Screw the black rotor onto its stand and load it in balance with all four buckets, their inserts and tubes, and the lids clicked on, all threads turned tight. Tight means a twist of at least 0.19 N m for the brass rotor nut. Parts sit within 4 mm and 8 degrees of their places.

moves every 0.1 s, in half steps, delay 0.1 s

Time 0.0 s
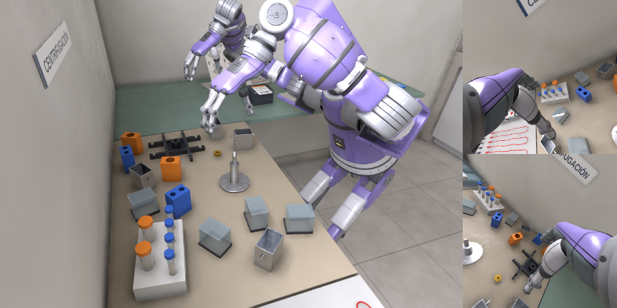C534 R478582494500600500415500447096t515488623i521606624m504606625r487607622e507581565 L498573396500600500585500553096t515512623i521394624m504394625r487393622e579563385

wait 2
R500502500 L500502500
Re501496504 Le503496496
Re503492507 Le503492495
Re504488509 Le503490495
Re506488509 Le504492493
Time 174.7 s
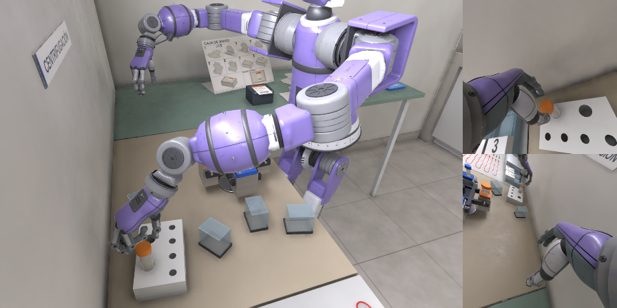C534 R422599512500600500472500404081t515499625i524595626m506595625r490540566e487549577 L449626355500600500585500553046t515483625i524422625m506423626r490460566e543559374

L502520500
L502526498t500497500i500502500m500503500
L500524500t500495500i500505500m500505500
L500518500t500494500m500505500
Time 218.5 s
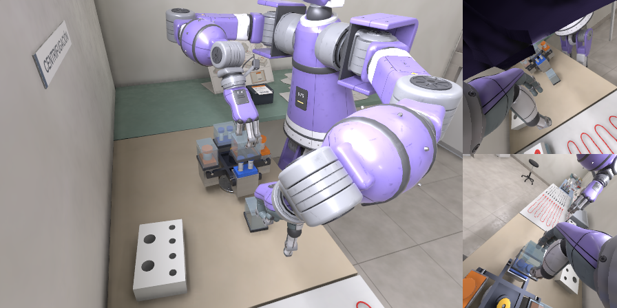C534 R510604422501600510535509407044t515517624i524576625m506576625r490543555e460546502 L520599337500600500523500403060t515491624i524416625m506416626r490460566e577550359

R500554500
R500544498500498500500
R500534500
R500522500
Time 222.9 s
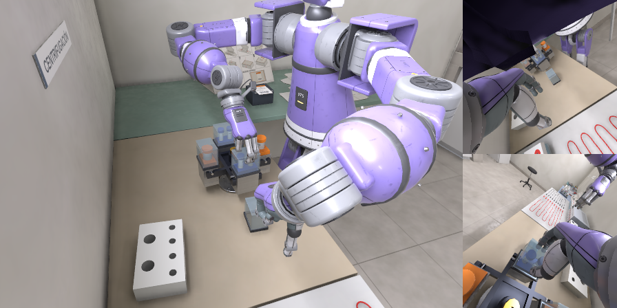C534 R510617424501600501536500407043t515517624i523575625m506575625r490543555e459556507 L520599337500600500523500403060t515491624i524416625m506416626r490460566e577550359

R500512500t501511498i500495499m500495499
R500502500t500499500i500501500m500501500
Rt500499500i500501500
R500494500t500498500i500502500m500502500
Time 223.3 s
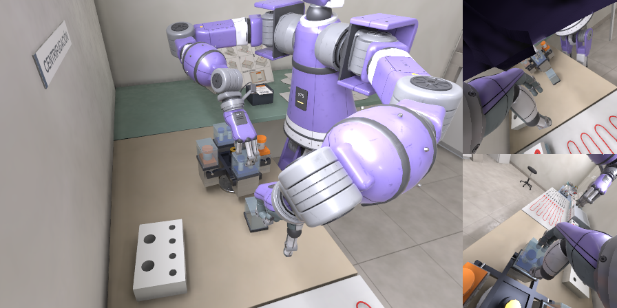C534 R510618424501600501535500407047t515515624i524577625m506577625r490543555e459556507 L520599337500600500523500403060t515491624i524416625m506416626r490460566e577550359

R500482500t500498500i500502500m500502500
R500470498500494500500t500494500i500505500m500506500r500499502
R504464491500480500500t500493500i500508500m500507500r500499505
R506464479500466500500t500495500i500505500m500505500r500499505
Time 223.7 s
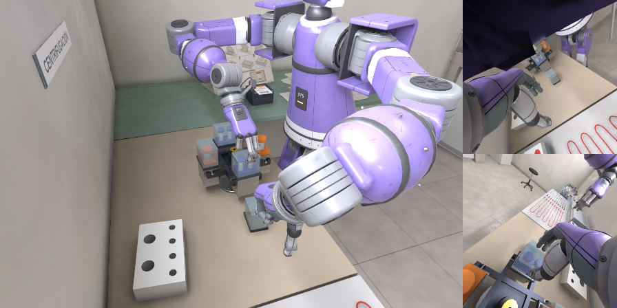C534 R510613423501600501541500409057t515510624i524582625m506582625r490542558e459552506 L520599337500600500523500403060t515491624i524416625m506416626r490460566e577550359

R508474469502450500500t500499500r500499505
R510488463502438502500r500499505
R512494462500430502500r500499505
R514498462498430500500
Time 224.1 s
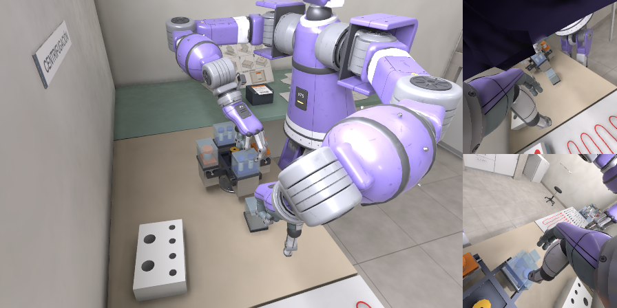C534 R512609416500600501575501434061t515509624i524584625m506584625r490541564e461552495 L520599337500600500523499403060t515491624i524416625m506416626r490460566e577550359

R514506462498432498500
R512520462498432500500
R512548462498432500500
R512576462500432502500e557544414
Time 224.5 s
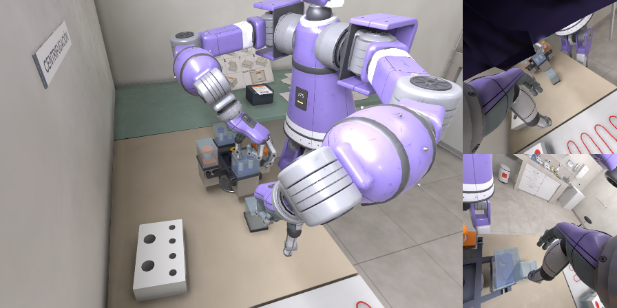C534 R515614408500600500597500477061t515509624i524584625m506584625r490540566e468561480 L520599337500600499523499403060t515491624i524416625m506416626r490460566e577550359

R512596462500434502500e569548412
R507596465498442502500e574546421
R507582477498458500500e564548446
R503562486498476502500e547542469
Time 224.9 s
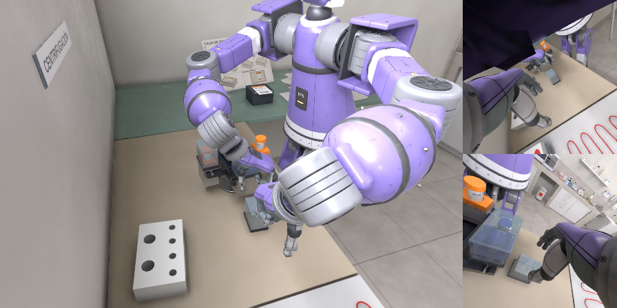C534 R517633401501600500598499518061t515509624i524584625m506584625r490540566e483571463 L520599337500600500523499403060t515491624i524416625m506416626r490460566e577550359

R499540496
R498522500500498502500
hold
R500502498
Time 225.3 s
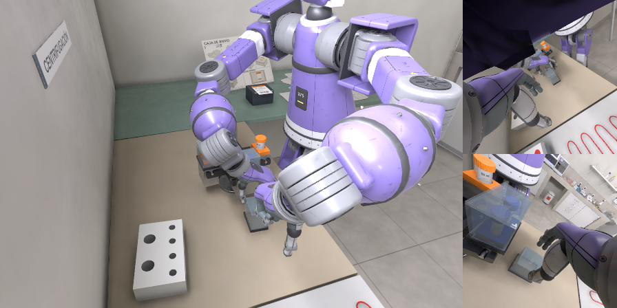C534 R517638401500600500597500523061t515509624i524584625m506584625r490540566e486575462 L520599337500600500523500403060t515491624i524416625m506416626r490460566e577550359

hold
hold
R498506500
R498514498
R498526498500502500500
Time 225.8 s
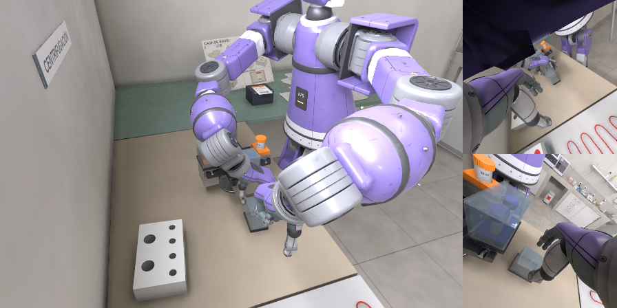C534 R517639401500600500598500522061t515509624i524584625m506584625r490540566e487575461 L520599337500600500523500403060t515491624i524416625m506416626r490460566e577550359

R498532498t500503500i500497500m500497500
R500530500t500505500i500495500m500495500
R502522500t500505500i500495500
R500512500t500505500i500495500m500495500
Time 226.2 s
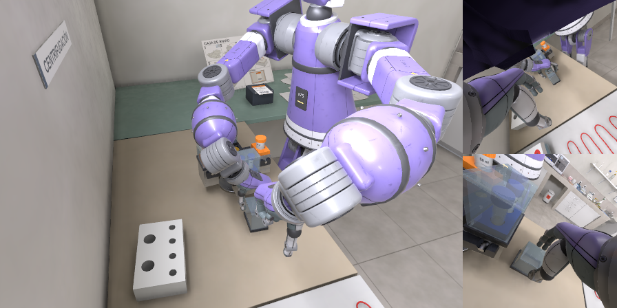C534 R517645400500600500598500521054t515512624i524581625m506581625r490540566e489578461 L520599337500600500523500403060t515491624i524416625m506416626r490460566e577550359

Rt500504500i500495500m500495500
Rt500504500i500495500m500495500
Rt500499500i500496500m500499500
R500498502t500509499m500497499r500500499
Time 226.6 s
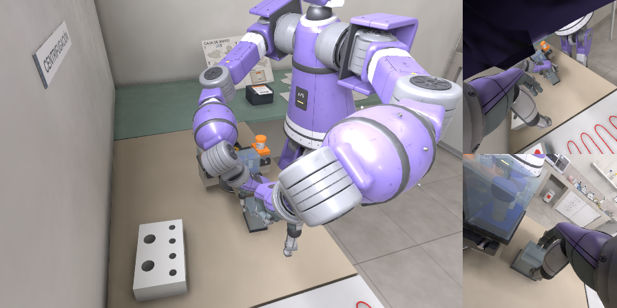C534 R517646400500600500598500521047t515515624i524576625m506576625r490540566e490579461 L520599337500600500523500403060t515491624i524416625m506416626r490460566e577550359

R500484502t501519497i499493499m500493498r500500497
R500466500t502528494i499490498m500489497
R500438502t502525494i499489498r500500497
R501410506t502526494i499486498m499486497r500500497e467454511
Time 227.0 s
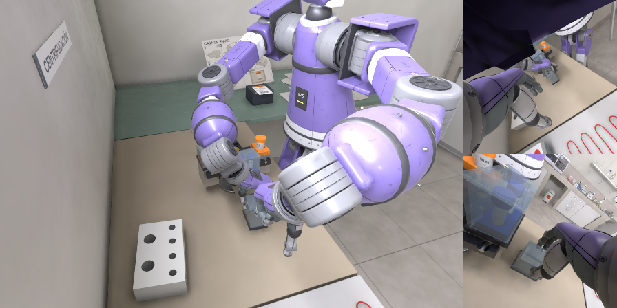C534 R517641400500600500598500521044t515517624i524576625m507576625r490540563e487576462 L520599337500600500523500403060t515491624i524416625m506416626r490460566e577550359

R502396511e463446513
R503392513m499486496r500500497e467446511
R503392513500500500500e473448513
R501390513r500501497e477444512
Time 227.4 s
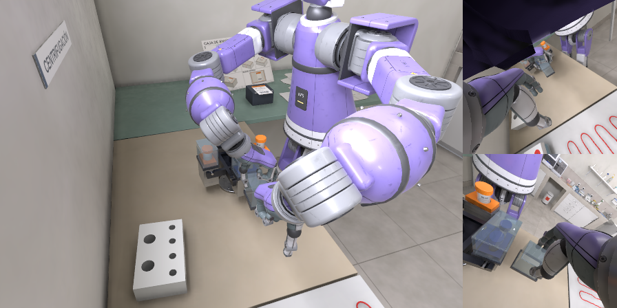C534 R517619403500600500598501521044t515517624i524576626m506576625r490541560e479564465 L520599337500600500523500403060t515491624i524416625m506416626r490460566e577550359

R503394517e481446510
R503404523500498500500e481454514
R507424544500498502500r500501498e471464531
R512454570499498504500e461480551
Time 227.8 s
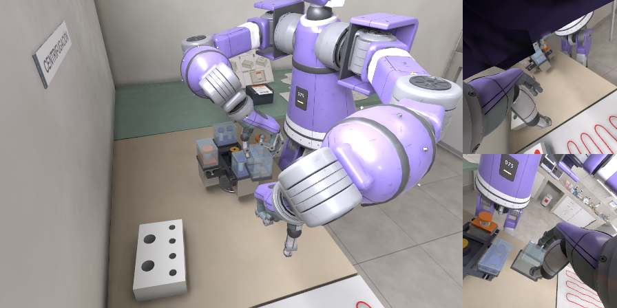C534 R518598407499600499598501522044t515517624i524575626m506575625r490541557e474554469 L520599337500600500523500403060t515491624i524416625m506416626r490460566e577550359

R514482591497496504500e456494566
R517496604497494504500e455502577
R518508610497492504500e461506578
R518510610497492504500e468506577
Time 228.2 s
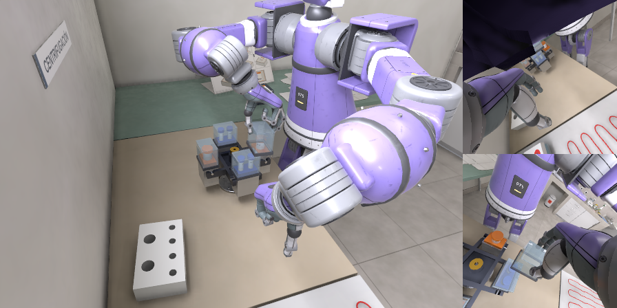C534 R521594426495600496597505525044t515517624i524575626m506575625r490542556e465553484 L520599337500600500523500403060t515491624i524416625m506416626r490460566e577550359

R518510610497490504500e472506574
R519510604498488502500e480506567
R515516583500490502500
R510520559500492502500
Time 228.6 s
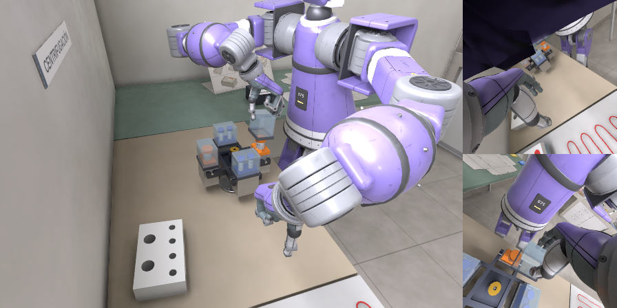C534 R524596448493599493594509532044t515517624i524575626m506575625r490542556e461554498 L520599337500600500523500403060t515491624i524416625m506416626r490460566e577550359

R506520532
R502514511
R500508500
hold
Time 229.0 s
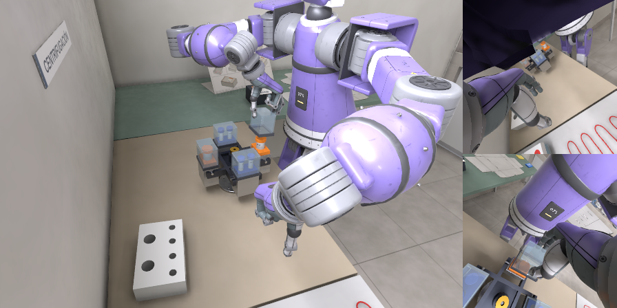C534 R525600454492599492593510534044t515517624i524575626m506575625r490542556e460556501 L520599337500600500523500403060t515491624i524416625m506416626r490460566e577550359

hold
hold
R500520498504500499500
R501540496506500499500
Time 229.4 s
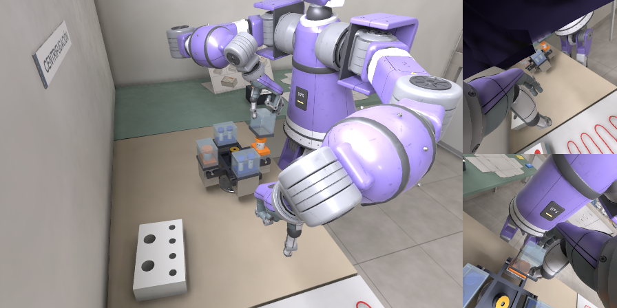C534 R525601454493600493593509534044t515517624i524575626m506575625r490542556e460557501 L520599337500600500523500403060t515491624i524416625m506416626r490460566e577550359

R500552498
R500554500
R500546500
R500534500
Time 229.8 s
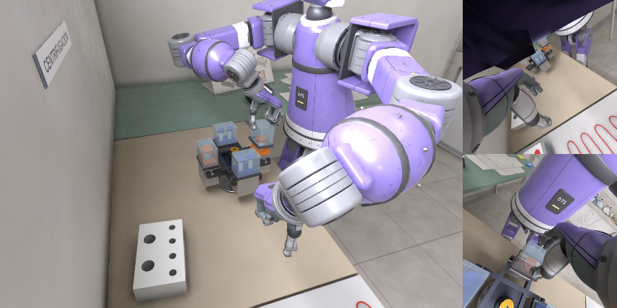C534 R525612454493600495593508535044t515517624i524575626m506575625r490542556e461564501 L520599337500600500523500403060t515491624i524416625m506416626r490460566e577550359

R500522500
R500514500e500500500
R497506495502500498500
R492502490505500495500
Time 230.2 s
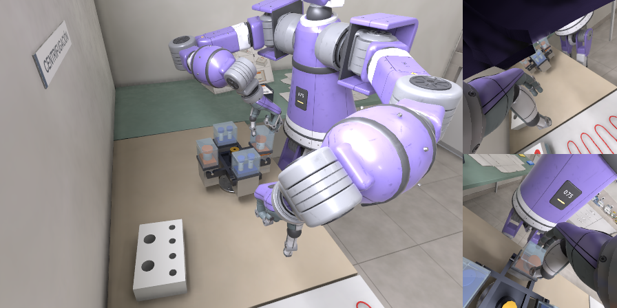C534 R525615454493600496594508535044t515517624i524575626m506575625r490542556e461565501 L520599337500600500523500403060t515491624i524416625m506416626r490460566e577550359

R488502487513500486500
R485502485518500481500
R490504490515500485500
R497506495510500492500
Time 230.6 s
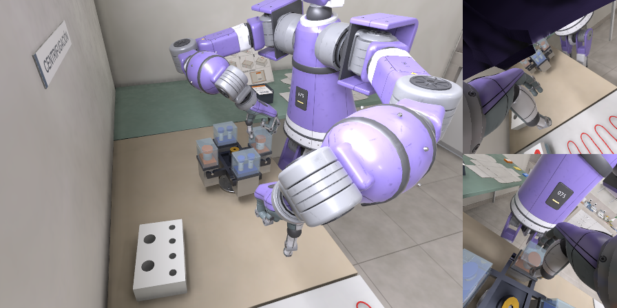C534 R523616451504600506594494535044t515517624i524575626m506575625r490542556e462568499 L520599337500600500523500403060t515491624i524416625m506416626r490460566e577550359

R503504505502500498500
R506502509497500504500
R506504509492500507500
R507508508488500508500
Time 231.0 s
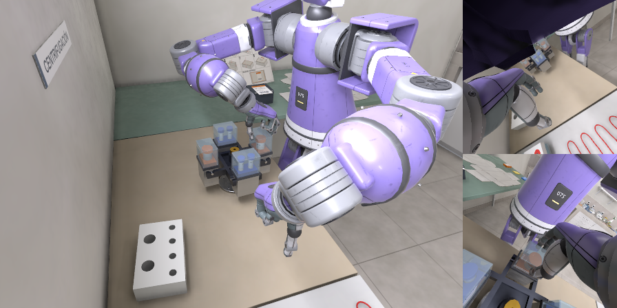C534 R524617453503600506594495535044t516517624i524575626m506575625r490542556e462568499 L520599337500600500523500403060t515491624i524416625m506416626r490460566e577550359

R504512503491500506500
R500514500
R498512500
hold
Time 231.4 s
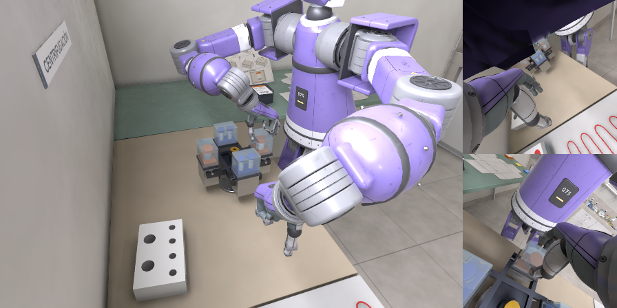C534 R525618453500600501594499535043t515517624i524575626m506575625r490542556e462569501 L520599337500600500523500403060t515491624i524416625m506416626r490460566e577550359

Ri498486497m500488497r500501500
hold
R498512500t502531492i498484496m500486496
R498524500t503538488i498481495m500482495
R498534500t503540487i498480495m500482494
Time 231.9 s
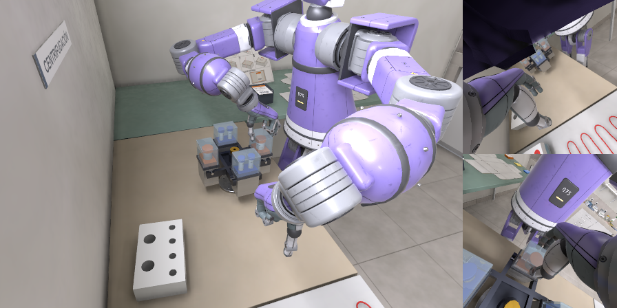C534 R524619453500600501594499535043t515517624i523575625m506575625r490543556e462569501 L520599337500600500523500403060t515491624i524416625m506416626r490460566e577550359

R498534500m499481494
R498530500
R496514499
R496498499
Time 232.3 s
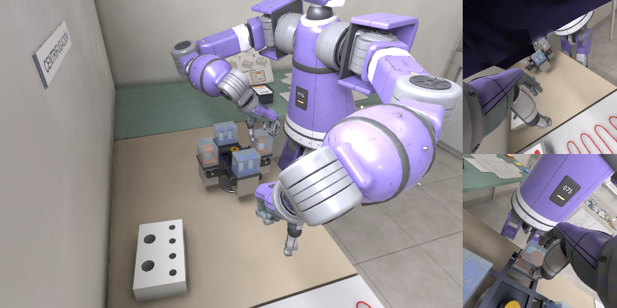C534 R525619453500600501594499535043t515517624i523575625m506574624r490543556e462569501 L520599337500600500523500403060t515491624i524416625m506416626r490460566e576550359

R496488499e496486497
R498482500
R500484500
R500490500
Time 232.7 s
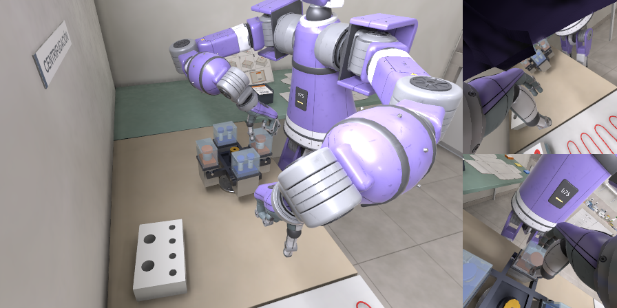C534 R524617453500600501594499535043t515517624i523575625m506575625r490543556e462567500 L520599337500600500523500403060t515491624i524416625m506416626r490460566e577550359

hold
hold
hold
hold
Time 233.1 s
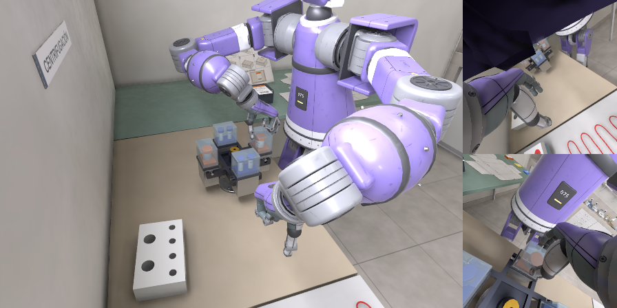C534 R524616453500600501594499535043t515517624i523575625m506575625r490543556e462567500 L520599337500600500523500403060t515491624i524416625m506416626r490460566e577550359

hold
hold
R500508500
R500514500t502531492i499485497m500486496
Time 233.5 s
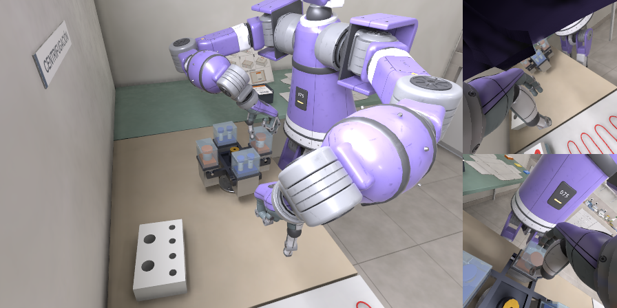C534 R524617453500600501594499535043t515517624i523575625m506575625r490543556e462567500 L520599337500600500523500403060t515491624i524416625m506416626r490460566e577550359

R500510500t501511498i500495499m500495499
Rt500499500i500501500m500501500
R500496500t500499500i500501500
R500494500t500498500i500502500m500501500
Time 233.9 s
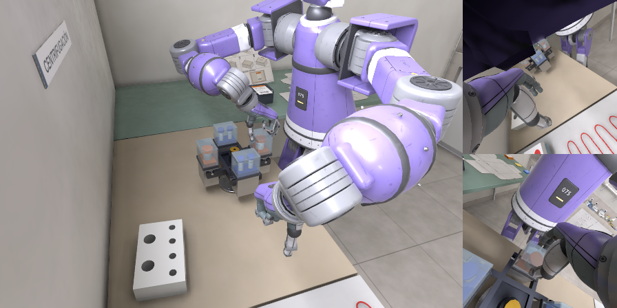C534 R524618453500600501594499535046t515515625i523576625m506576625r490543556e462568501 L520599337500600500523500403060t515491624i524416625m506416626r490460566e577550359

R498484502500502500500t500498500i500502500m500502500
R492472509500504500500t500496500i500505500m500505500
R479458524500512500500t500491499i500510500m500511500r500498505
R461450539500522500500t500488499i500514500m500514500r500497506
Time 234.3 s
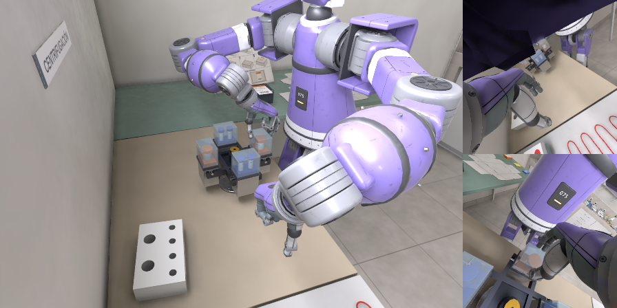C534 R523614454500600501595499533053t515512625i523580625m506580625r490543556e460565505 L520599337500600500523500403060t515491624i524416625m506416626r490460566e577550359

R448454554500530500500t500486500i500517500m500516500r500498507
R440464563500534500500i500510500m500510500r500499506e499468624
R437468567500536500500e510468631
R435470568500538500500e523472634
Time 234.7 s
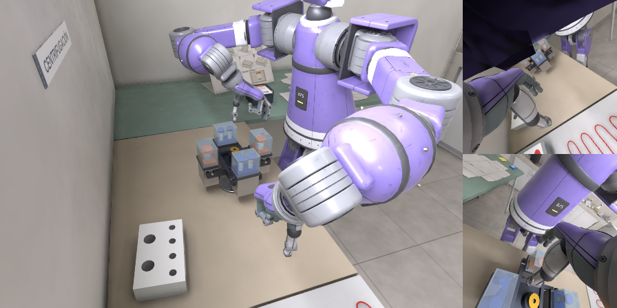C534 R512605466500600500599500511085t515497624i523597625m506597625r490540564e460558530 L520599337500600500523500403060t515491624i524416625m506416626r490460566e577550359

R434470570500538500500r500500501e534476630
R435470566500536500500e545474618
R435470566500536500500
R440472561502536500500
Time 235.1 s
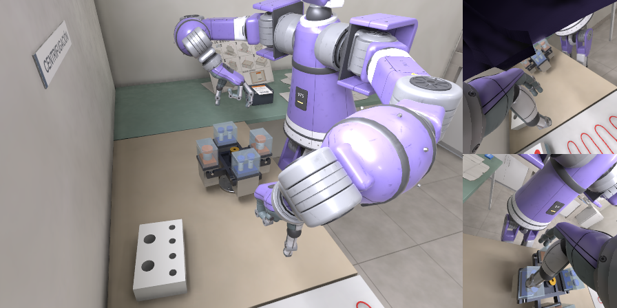C534 R498598480501600499599499483086t515496624i523597625m506597625r490540566e469553556 L520599337500600500523500403060t515491624i524416625m506416626r490460566e577550359

R455482548502526500500
R472488529502516500500
R485494511
R495498503500502500500
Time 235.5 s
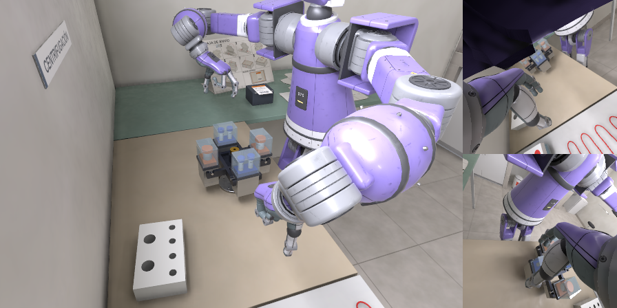C534 R489594489501600500594499466086t515496624i523597625m506597625r490540566e475551565 L520599337500600500523500403060t515491624i524416625m506416626r490460566e577550359

hold
hold
hold
hold
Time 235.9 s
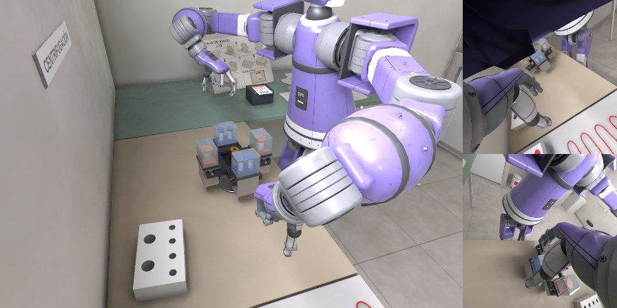C534 R489594489501600500594499466086t515496624i523597625m506597625r490540566e475551565 L520599337500600500523500403060t515491624i524416625m506416626r490460566e577550359

hold
hold
hold
hold
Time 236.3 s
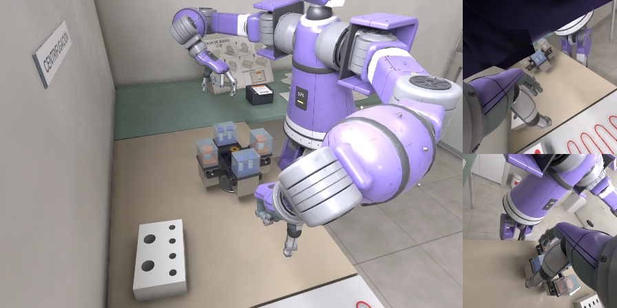C534 R489594489501600500594499466086t515496624i523597625m506597625r490540566e475551565 L520599337500600500523500403060t515491624i524416625m506416626r490460566e577550359

hold
hold
hold
hold
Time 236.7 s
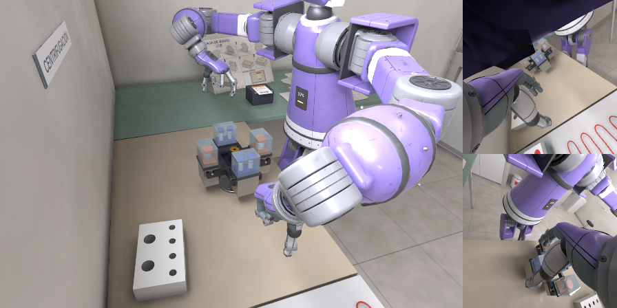C534 R489594489501600500594499466086t515496624i523597625m506597625r490540566e475551565 L520599337500600500523500403060t515491624i524416625m506416626r490460566e577550359

done
